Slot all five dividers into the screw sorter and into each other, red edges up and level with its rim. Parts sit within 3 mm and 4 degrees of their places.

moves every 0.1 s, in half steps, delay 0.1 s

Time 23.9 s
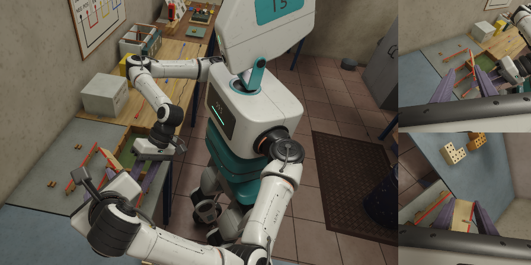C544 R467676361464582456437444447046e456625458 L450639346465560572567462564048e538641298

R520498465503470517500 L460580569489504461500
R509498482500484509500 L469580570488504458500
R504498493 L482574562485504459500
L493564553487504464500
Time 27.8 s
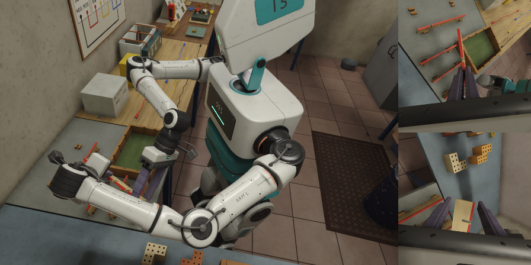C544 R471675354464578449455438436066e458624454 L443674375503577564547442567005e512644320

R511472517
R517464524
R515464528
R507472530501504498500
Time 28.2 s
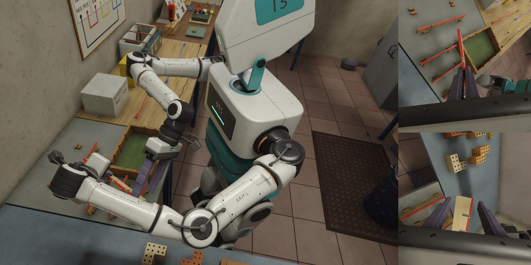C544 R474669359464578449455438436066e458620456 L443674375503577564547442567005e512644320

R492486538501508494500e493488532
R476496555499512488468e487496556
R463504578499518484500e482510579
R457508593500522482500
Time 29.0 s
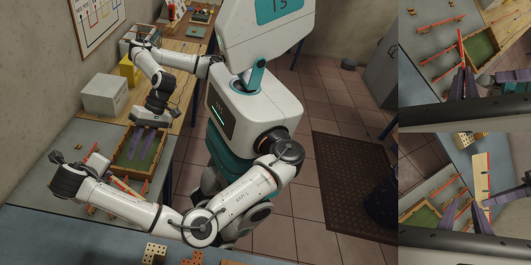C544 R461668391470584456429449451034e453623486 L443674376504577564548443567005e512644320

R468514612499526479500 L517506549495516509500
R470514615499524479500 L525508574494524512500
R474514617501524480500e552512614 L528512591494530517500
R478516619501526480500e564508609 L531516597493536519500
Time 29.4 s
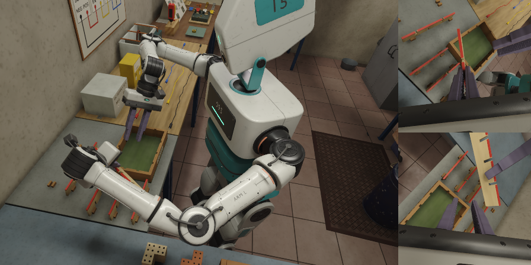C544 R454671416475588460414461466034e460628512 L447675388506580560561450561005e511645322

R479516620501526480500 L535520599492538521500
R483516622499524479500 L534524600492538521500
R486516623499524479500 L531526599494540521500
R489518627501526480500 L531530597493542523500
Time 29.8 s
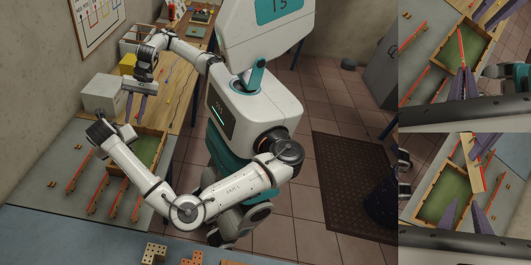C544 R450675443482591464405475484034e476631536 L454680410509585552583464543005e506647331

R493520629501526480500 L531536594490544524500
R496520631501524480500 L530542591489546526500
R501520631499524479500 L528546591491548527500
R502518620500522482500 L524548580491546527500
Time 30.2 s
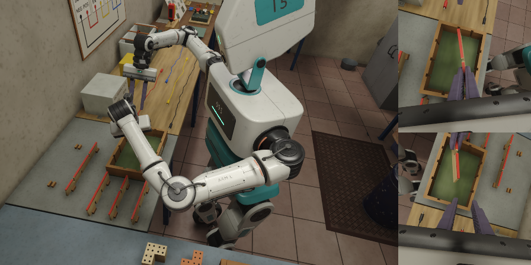C544 R449679471489593466401489502034e498631551 L461689431509590542598484513005e500647344

R503516600501518485500 L518546565491542522500
R504512572501514489500e537504512 L513536545494532517500
R502508539501508494500e518508505 L508522524497518510500
R501504516e507498499 L502508510500506504500
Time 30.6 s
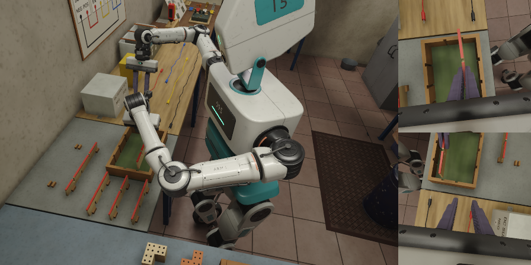C544 R449682490494594466401500515034e513631556 L465698444506594534599499486005e497648356

R500502504e500496500 L501502503499502502500
hold
hold
R500500500
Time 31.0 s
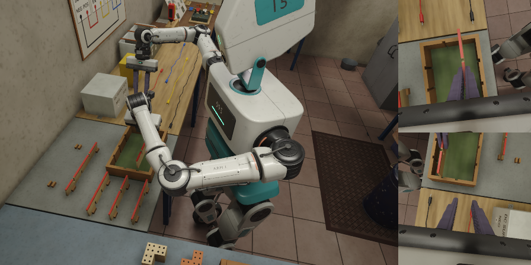C544 R449682491495594467401500515034e514631556 L465698445505594534599500484005e497648357

L498502499
L496506498
L496510498
L499514497
L501518498
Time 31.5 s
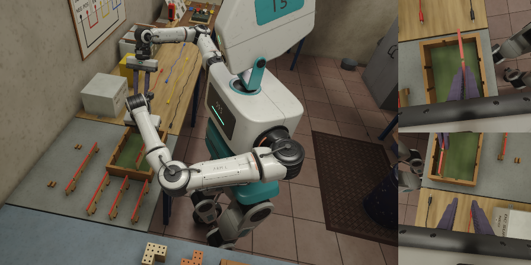C544 R449682491495594467401500515034e514631556 L464700444505594534599500484005e497649357

L500518500
L499518502503500499500
L500518500
L500522500
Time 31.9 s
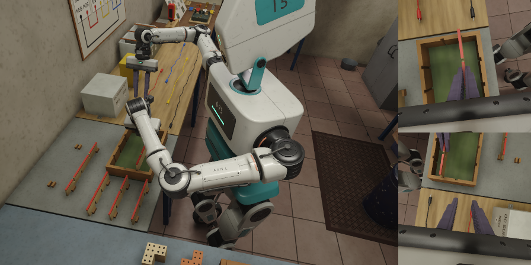C544 R449682491495594467401500515034e514631556 L464704444506594535599500484005e498651357

L500526500
L500526500
L500526500
L500524500
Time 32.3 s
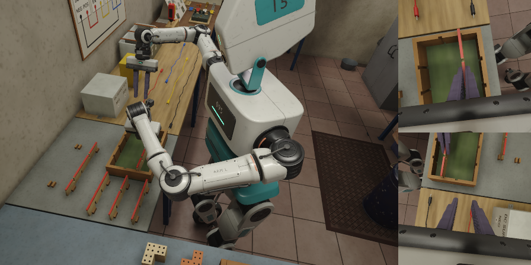C544 R449682491495594467401500515034e514631556 L464708444506594535599500484005e498653357

L500524500
L500524500
L500520500
L500516500
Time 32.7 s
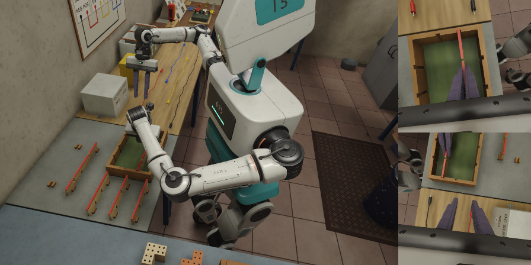C544 R449682491495594467401500515034e514631556 L464712444506594535599500484005e499655357

L500512500
hold
hold
hold
L500500500
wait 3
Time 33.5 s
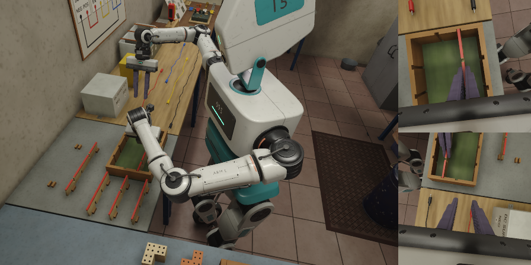C544 R449682491495594467401500515034e514631556 L464713444506594535599500484005e499656357

L500500500500500500517
hold
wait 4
R499500497
R500500491 L500498500
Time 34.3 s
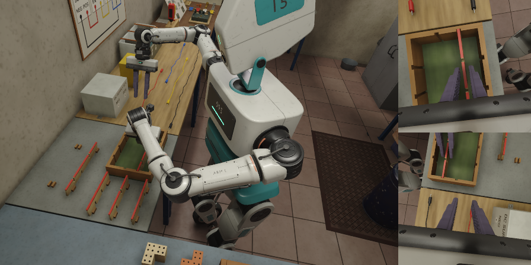C544 R449682491495594467401500515034e514631556 L464713444506594535599500484022e499656357

R499502475 L499488497
R498506447 L499466497
R498510420 L501448498
R497512400 L503436495497500501500
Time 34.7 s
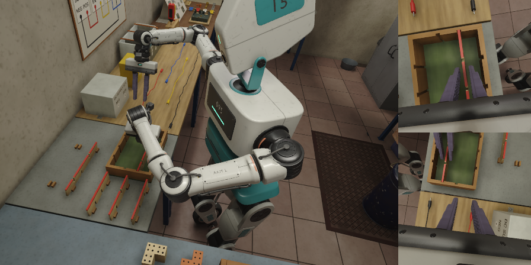C544 R449683485495594467401500515034e510631555 L464710444506594535599500484022e499654356

R496512390 L503428481496500503500
R495512387500502500500 L507426459495500504500
R496514385 L511426434492498507500
R496516385e408508435 L515426413489498508500
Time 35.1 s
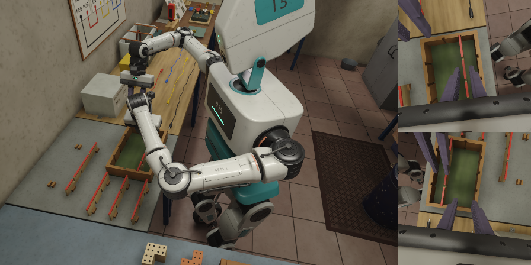C544 R448685462495594468401500516034e491633547 L465695439503595532599502484022e497646352

R495518387e412504426 L518428404488498510500
R495518387 L518430399487498512500
R496520388 L520440396486498511500
R496520388 L520454396486500511500
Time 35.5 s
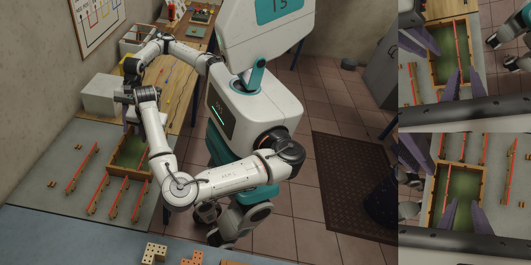C544 R448689437495595468401500516034e471634531 L469679419495597524599509486022e501636337

R496524388 L520472396486500511500
R496526388 L520490396487498509500
R497530391 L519498397487498509500e556474425
R497534391 L519500397486498511500
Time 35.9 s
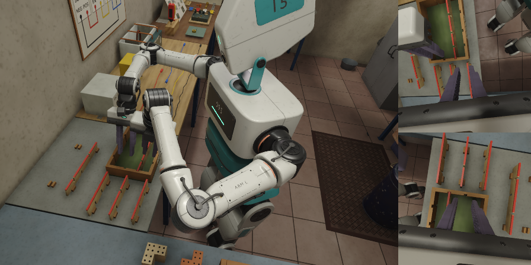C544 R447694413495595468401500516034e458638509 L473672397486598515598516485022e510631322

R496534397 L520500396486498511500
R496536411 L520500396486498511500
R496532433 L519500397486500511500
R498518461 L518500399487498512500
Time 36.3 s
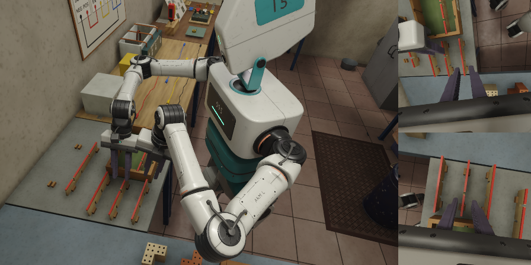C544 R447702390495595468401501516034e453642487 L478672374477597504596523485022e524629306

R497508483 L517500405488498510500
R498504495 L514498420489498508500
L510498440491498504500
L507500465494500504500
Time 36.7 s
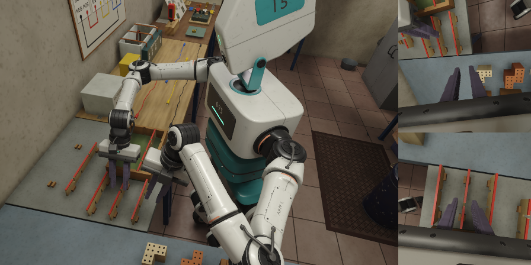C544 R446705385495594467401500516034e453643482 L481671353469595496594530483022e541630296

L503502486
L500500496
hold
L500500500
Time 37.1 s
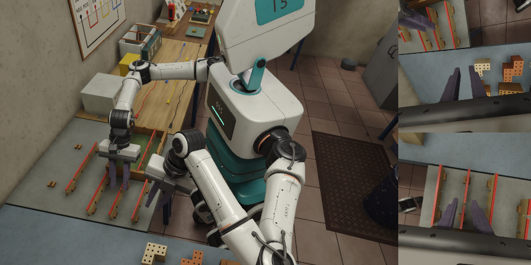C544 R446705385495594467401500516034e453643482 L482671348468594493594531483022e546630295

hold
R500502500
R499506497
R500514496500500500488
R499526493
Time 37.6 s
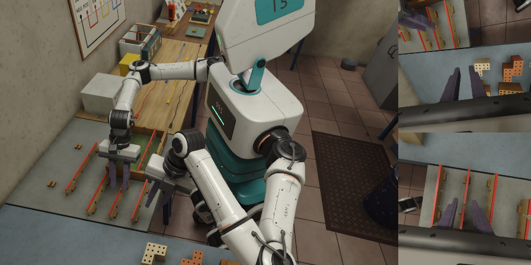C544 R446705384495594467401500516034e453643482 L482671348468594493594531483022e546630295

R497536487e502512487
R496538487e502512483
R497534487e502512487
R499522493
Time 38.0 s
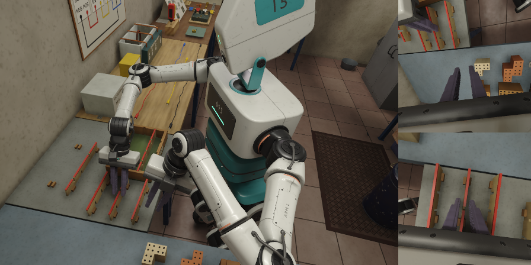C544 R446712382495594467401500516022e454646479 L482671348468594493594531483022e545630295

R499510497
hold
R500502500
R500500500500500500478
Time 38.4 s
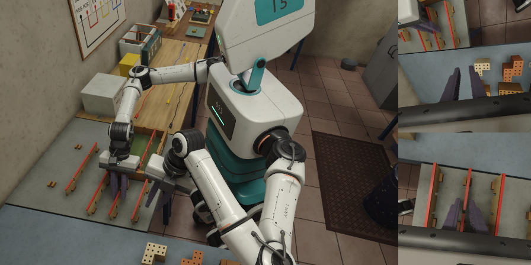C544 R446715381495594467401500516022e454647478 L482671348468594493594531483022e545630295

R500500500
hold
hold
hold
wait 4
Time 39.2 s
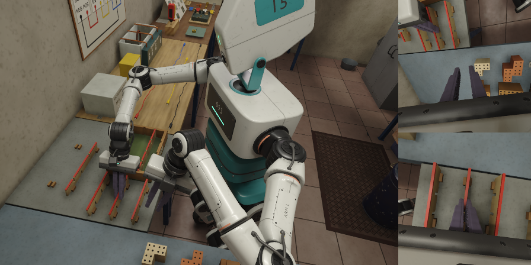C544 R446715381495594467401500516005e454647478 L482671348468594493594531483022e545630295

hold
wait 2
R500496500
R500486500
R500464500
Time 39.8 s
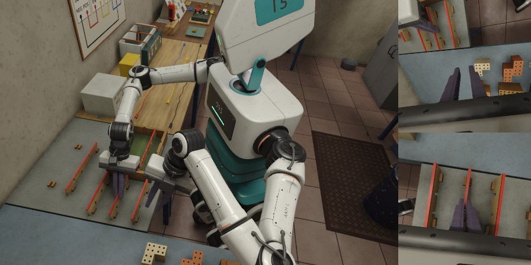C544 R446715381495594467401500516005e454647478 L482672348468594493594531483022e545630295

R500446500
R500434500
R500430500500498500500
R503442511500490500500
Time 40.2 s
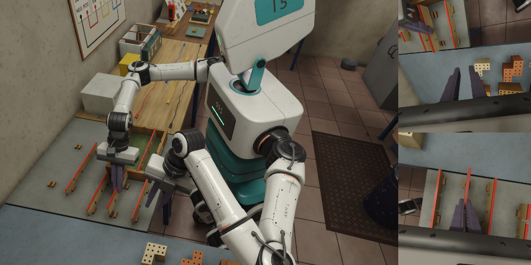C544 R446703381495594467401500516005e453642478 L482671348468594493594531483022e545630295

R505462525500480500500
R509480543500462500500
R511494562501446498500
R515500573501436498500
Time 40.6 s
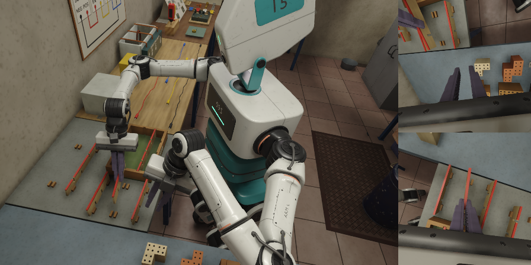C544 R447695388501594467400500494005e453638484 L482671348468594493594531483022e545631295

R516502578500434500500
R517502581502432501500
R517500581503430499500
R515500582501430498500
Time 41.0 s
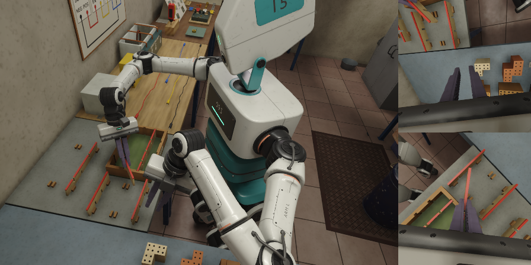C544 R451695405517594472415499447005e455640496 L482671349468594493594531483022e546631295

R512502582500432500500
R512502582500432500500
R513506581502432501500
R512512573502440501500
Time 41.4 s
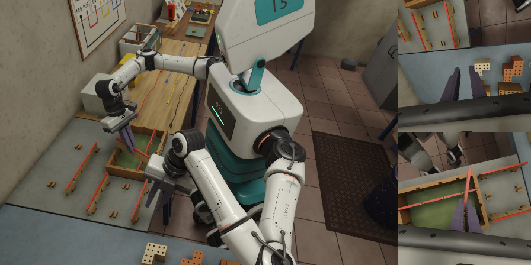C544 R453696423529594483453499412005e457641505 L482671348468594493594531483022e546631295

R509516561500450500500
R505512539501468498500
R502508519503484499500
R501504507502494501500
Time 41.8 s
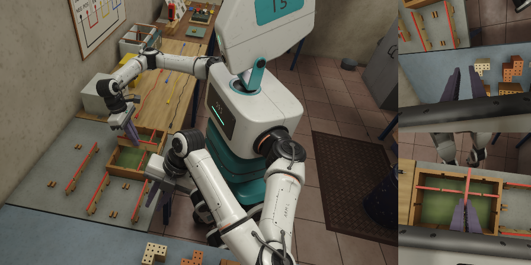C544 R455698435533594494482500402005e459642509 L482671349468594493594531483022e545631295

hold
hold
hold
R496502498
R494508499
